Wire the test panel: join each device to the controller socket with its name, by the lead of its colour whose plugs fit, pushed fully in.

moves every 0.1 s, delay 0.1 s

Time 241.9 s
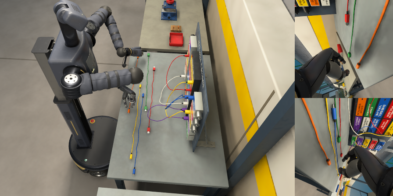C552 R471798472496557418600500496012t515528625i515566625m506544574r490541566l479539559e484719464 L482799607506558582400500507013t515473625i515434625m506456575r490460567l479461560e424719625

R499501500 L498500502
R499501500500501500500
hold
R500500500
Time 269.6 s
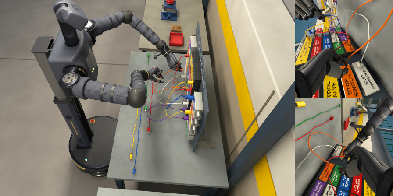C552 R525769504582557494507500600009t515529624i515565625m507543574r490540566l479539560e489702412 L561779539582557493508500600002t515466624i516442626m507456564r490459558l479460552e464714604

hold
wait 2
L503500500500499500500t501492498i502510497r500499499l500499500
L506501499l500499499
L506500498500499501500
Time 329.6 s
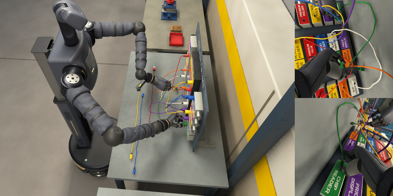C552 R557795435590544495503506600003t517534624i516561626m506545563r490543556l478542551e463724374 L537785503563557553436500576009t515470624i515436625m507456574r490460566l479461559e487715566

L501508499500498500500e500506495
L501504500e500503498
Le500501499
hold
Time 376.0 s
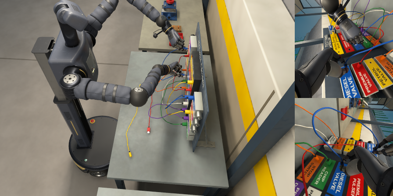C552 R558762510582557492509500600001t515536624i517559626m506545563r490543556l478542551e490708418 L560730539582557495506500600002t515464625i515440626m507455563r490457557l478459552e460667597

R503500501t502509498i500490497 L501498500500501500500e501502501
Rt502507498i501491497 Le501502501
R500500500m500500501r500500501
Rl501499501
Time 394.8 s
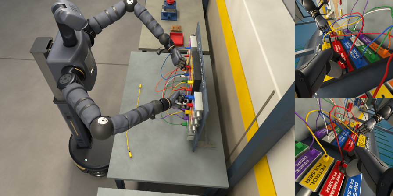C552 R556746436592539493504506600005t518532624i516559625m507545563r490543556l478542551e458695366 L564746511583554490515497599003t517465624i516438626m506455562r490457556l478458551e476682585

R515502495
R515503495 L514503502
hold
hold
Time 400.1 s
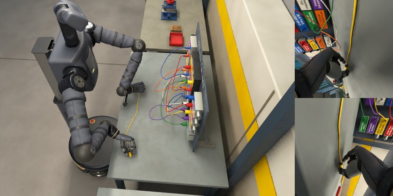C552 R477811393525557422595500531012t515527624i515566625m506543574r490540566l479539560e431734358 L488811524505557582400500507013t515473624i515434625m507457574r490460566l478461559e486730541

hold
R500502500
hold
Rt501504500i500496500 Lt501497500i500504500
Lt501496500
Rt501505500i501495500 Li501505500
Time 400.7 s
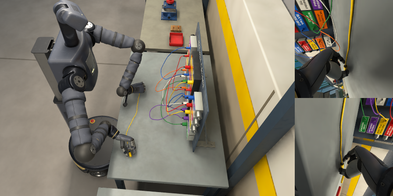C552 R476811393526557422595500531012t514528624i515566625m506543574r490540566l479539560e431735358 L488811524506557582400501507012t514472624i515434625m507457574r490460566l478461559e486730540

Rt501504500i501494500 Lt501496500i501506500
Rt501504500i501493500m500501500 Lt501496500i501507499
Rt501504500i501492499 L499502501t501496500i501508499
Rt500504500i501490499 Lt500496500i501508499
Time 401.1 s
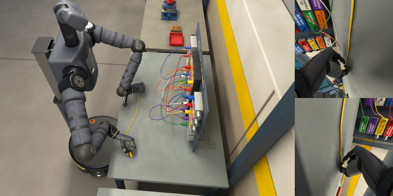C552 R477811393526557422595500531005t515533624i515563627m506543574r490540566l479539560e431735359 L488811524506557582400501507006t514468624i515436626m507457574r490460566l478461559e486730540

Rt500504500i501490499 Lt501496500
Rt500501500i501493499 Lt500496500i501509499
Rt501506498i502489496m500500499r500500499l500500499 Lt501499499i501507498
Rt502512496i503483494m500500497r500500497l500500497 Lt501493497i502512496m500500499r500500499l500500499
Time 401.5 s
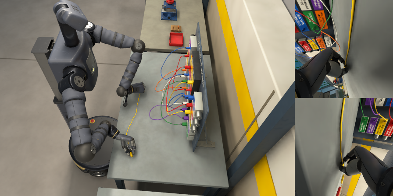C552 R477811393526557422595499531002t514535625i515561627m506544574r490540566l479539560e431735359 L488811524506557582400501507002t515464625i515438627m507457574r490460566l478461559e486730540

Rt502516494i504480492 Lt502487495i503518493m500500497r500500497l501500497
Rm500500497r500500497l501500497 Lt502485495i504519493
R498500500i504479492m500500497r500500497 L498499500i503519493m500500497r500500497l501499497
R498496501m500500497r500500497l501501498 L499496499m500500497r500500497
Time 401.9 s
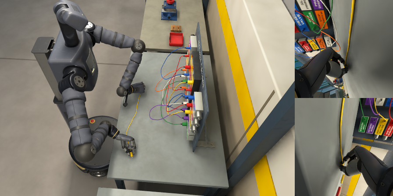C552 R477811393526557422595499531000t515537624i516560627m506544571r490540563l479539557e431735358 L488811524506557582400501507000t515463623i515440626m507456571r490460563l479461557e486730540

R499490505m500500497r500500497l500500498 L501490499500501501500m500500497l500500498
R502483509500499500500t502513496i501482494m500500497l500500498 L503485500500503500500t501491497i502513496m500500497r500500497l500500498
R508477517500496500500t502508498i500488496m500500497r500501497l500500498 L505484503500506500500t500495499i501509498m500500497l500500498
R513474524500494500500t502507498i500490496m500500497l500501498 L509486508500510500500m500500497r500499498l500499498
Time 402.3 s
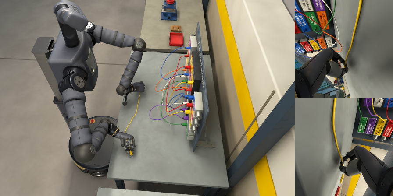C552 R477807395526557422595500532001t515536624i518559627m506544567r490540559l479540554e431734358 L489808524507557582400500509000t515464624i516440626m507456568r491460560l479460554e487727541

R519473531500493500500t502509498i500490497m500501498e517501506 L514489514500514500500t501493498e504483521
R524474536500491500500r499502500l500501499e523503509 L518493518500517500500i501507497m500499498r499499499l500499499e502486530
R527474540500490500500i501491497 L519495521500518500500e500488537
R527474540500490500500 L519495522500518500500e497488542
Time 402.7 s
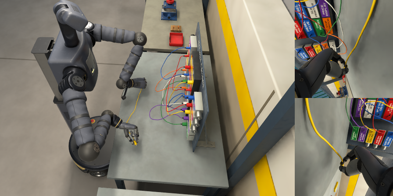C552 R485796407534557426591500542002t515534625i516559626m507545564r490541557l479541552e437734360 L495803529523557579404500528002t515465624i516441626m507456565r490459558l479459552e489720549

R526473539500489500500 L520495522500519500500e494487546
R526474539500488500500 L522495522499519500500t501492498i501509498r500499499e490486548
R526475539500487500500 L524494523499519500500t501490497i502510497e485484554
R527474539500486499500 L526493525500519500500t501488496i502512496m500500499r500499499l500500499e478485559
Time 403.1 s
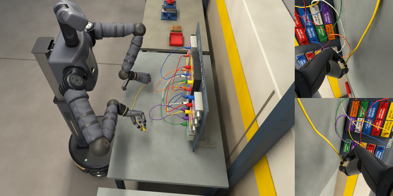C552 R496785424546557432583500556002t515534625i516559626m507545564r490542557l478541552e449735366 L504801538543557570415500553002t515465624i516441626m507455564r490458558l478459552e486714568

R527474539500486499500t501510497i502490497 L527493526500519500500t501487496i502513496r500499499e470486563
R527474539500486500500 L529492526499519500500t501485495i502514495e464486561
R526474539500485500500t501512496i502488496r500501499 L530492526499519499500t502484494i503516494e462486554
R526475538501485500500t501510497i501490497 L530492525499520499500e461489546
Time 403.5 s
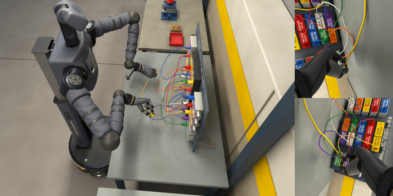C552 R508774442559557442570500571002t516535625i516559626m507545564r490542557l478541552e460732373 L516798548560558555433500574001t515464624i516441626m507455563r490457556l478459551e474708593

R528474537501486500500t501511496i501488496m500500499 L530491523500520500500e460494540
R528475538500486500500t501513496i502486496r500500499l500501499 L531491521500519500500t502485495e463500532
R528474538500487500500t502514495i503485495 L534490517499519500500e470506523
R526475537501487500500t502516495i503483494 L535489512499518500500e477512516
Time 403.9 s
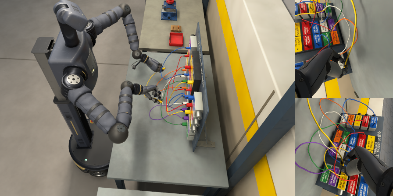C552 R520763459569557456553501585002t516535624i516559626m507545563r490543557l478541551e469726380 L530794557574557536456500590001t515464624i517441626m507455563r490457556l478459551e459706610

R521481529501490500500t502517494i503481493 L528491507500514500500e484516510
R515487519500493500500 L521492502500511500500e489515506
R512488515500494499500t501514495i502484494 L517493499499509500500e493514503
R511489515501494500500t501510497i502489496 L516493496499508500500t502487495i501513495l500499500e492523502
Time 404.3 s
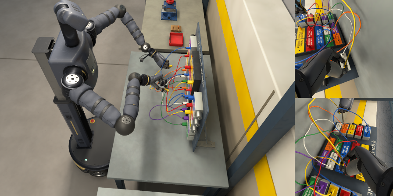C552 R530755472575557466540501591001t516535624i516558626m507545563r490543556l478542551e476721386 L542790560580557519477500597001t515464624i517441626m507455563r490457556l478459551e451711615

R511490515501495500500t501508498i502491497 L516494498500508500500t502492498i500508498m500500499r500499499
R511490514500495500500t501509497m500500501l501499501 L515494500500507500500t502493498m499500500e486538500
R510491514500496500500r500500501 L513494503500506500500t502491497i502510497l501500500e488535497
R509491513500496500500 L512493501500505500500t501492498i501508497r500501500e494526495
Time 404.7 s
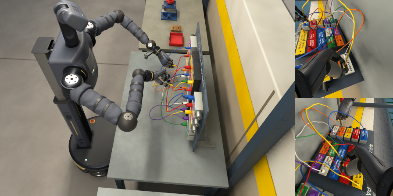C552 R535750479577557473533500594002t516535624i516559626m507545563r490543556l478542551e479718390 L549788559581558509489500599002t516465624i515440626m507455563r490456556l478458551e447723615

R509491512500496500500 L513492499500506499500t501493498r500501501e501518493
R510491512500496500500 L514492497500506499500m500500501l500501501e505514492
R514488517500495500500 L514489495499507499500
R521482528500493500500 L516482489499508500500t500492498
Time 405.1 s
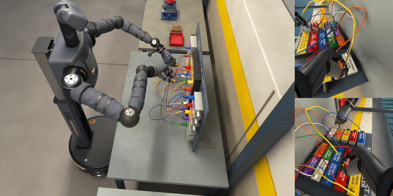C552 R539746484579557477528500596002t516535624i516559626m507545564r490543557l479541552e481715393 L554785559582558503497500600002t516465624i516441626m506455563r490457557l478458551e447732612

R527476536501491500500 L515472481500508500500
R529474539501491499500t501510497i501490497 L510466472
R527475536500492499500t501512497i501488496 L503465468500502500500
R523478531500493500500t501513496i501486496m500500499r500500499 L498467469
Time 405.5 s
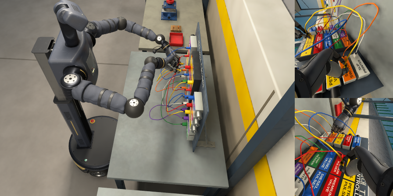C552 R550737499581557486517500599002t516535624i516559626m507545564r490543557l479541552e487709404 L560775551581558494507500600002t516465624i516441626m506455564r490457557l478459552e453730609

R518482524500494500500t501515495i502485495l500501499 L497473475
R512488517501496500500t502516495i503483494e504489515 L498482483e505490499
R508494510501497500500t502517494i503481493 L499490490t500493498i501509498e503495499
R504497504t502515495i503484494 L499495495
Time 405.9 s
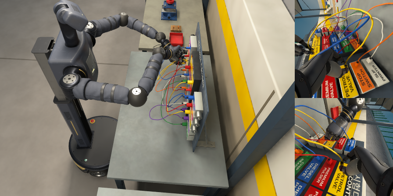C552 R558730510582557493508500600001t515535624i516559626m507545563r490543556l478542551e490703415 L559764540581558494507500600002t515465624i516440626m506455564r490457557l478459552e457723608

Rt501510497i502489496 L499497497t501492498i502511497
R499499500t501508498i502491497 Lt501489497i502513496
Rt501509497m500500501l500499501 L499498498t501487496i502514495m500500499r500500499l500499500
Rr500500501 Lt501485495i502516494
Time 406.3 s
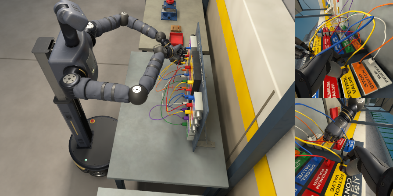C552 R559729511582557494507500600002t516535624i516559626m507545563r490543556l478542551e490702416 L559763539581558494507501600002t515465625i516441626m506455564r490457557l478459552e458723608

Lt501484495i503517494
Lt501483494i503518493l501500500
hold
R499499498 Lt502483494
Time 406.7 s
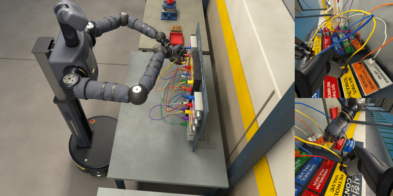C552 R559729511582557494507500600002t516535624i516559626m507545564r490543557l478541552e490702416 L559763539581558493508501600001t515465624i516442626m506455563r490457556l478458551e458723608

hold
R499500498
R499500499
hold
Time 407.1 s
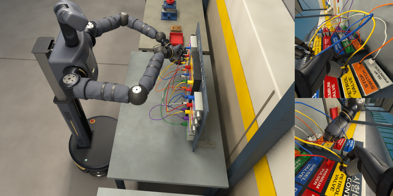C552 R559729511582557494507500600002t516535624i516559626m507545564r490543557l478541552e490702415 L559763539581558493508501600001t515465624i516442626m506455563r490457556l479458551e458723608

Lt502482494
R501499499499499500500t501510497i501489497 L501499499501499499500t502481493i504519492
R503499499r500500499 L503498498501498499500i504520492
R504499500 L504498497501498500500
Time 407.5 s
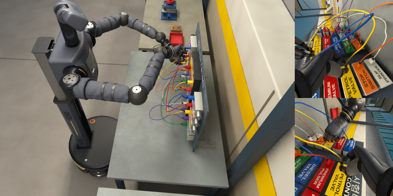C552 R559729511582557495506501600002t516535624i516559627m507545564r490543557l478541552e490702415 L560762539582557495507500600001t515465624i518442626m506455563r490457556l479458551e458722608

R504499500 L505499497
R503499498 L504499500
R502500497 L503499502
L502500501
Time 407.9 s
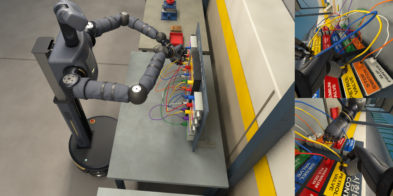C552 R560729511582557495506501600002t516535624i516559627m507545564r490543557l478541552e490702416 L561762538582557496506500600000t513464624i520442626m506455563r490457556l479458551e459722607

R502501502 L503501498
R502501501 L503501500
R502501498500499500500 L503501503
R502501497 L503501502
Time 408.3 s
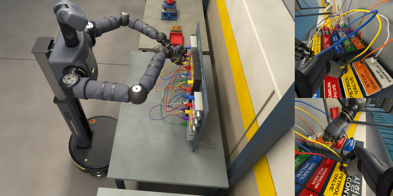C552 R561729511582557495506501600002t516535624i516559627m507545564r490543557l478541552e490702416 L561762538582557495506500600000t513464624i520442626m506455563r490457556l479458551e459722607

R502500500 L504501499
R504500501 L505501499
R505500499 L506501501
R505501497t501511497i502488496m500500499 L507500501
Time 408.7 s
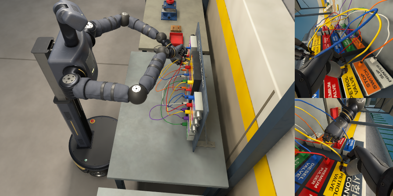C552 R561729511582557495505501600002t516535624i516559627m507545564r490543557l478541552e490702416 L562762538582557496506500600000t513464624i520442626m506455563r490458556l479458551e460722607

R507502496t501513496i502487495l501501499 L508501501
Rt501515496i502485495 L508501501
Rt501516494i502483494 L508501501
Rt501518493i503481493
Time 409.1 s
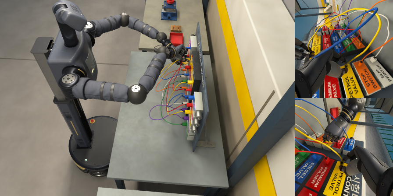C552 R562729511582557496505500600001t516536624i516559626m507545563r490543556l479542551e490702416 L562762538582557496506499600000t513464624i520442626m506455563r490457556l479458551e460723606

Rt501519493i504479492
hold
hold
hold
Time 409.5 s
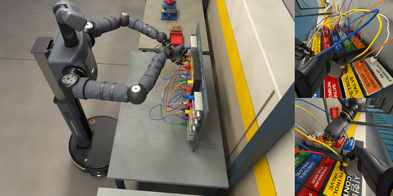C552 R562729510582557496505500600001t516536624i519559627m507545563r490543556l479542551e490702416 L562762538582557496506499600000t513464624i521442626m506455563r490457556l479458551e460722606

hold
R507503497t501522491i501475489 L509501501t504478492i499523490
R509503496t503531485i503466482 L510501502t506469486i502532483
R510504495t504532484i504465481 L511501502t506468485i501533482
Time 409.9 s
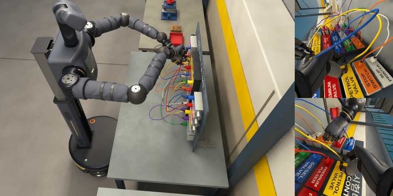C552 R562729510582557496505500600000t516536624i519559627m507545563r490543556l479542551e490702416 L562762538582557496506499600000t512464624i521443626m506455563r490457556l479458551e460722606

R511504495500501500500 Lt507467484
R511504495t505532484 Li505532482
hold
hold
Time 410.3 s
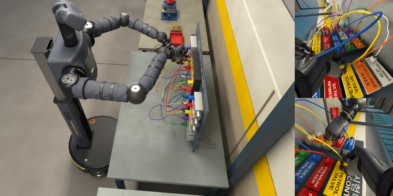C552 R562729510582557496505500600000t516537624i516559626m507545563r490543556l479542551e490702416 L562762539582557496506499600000t506465624i518446625m506455563r490457556l479458551e460723606

R510503495
L510502500
hold
Lt511487494i501507496r499499500
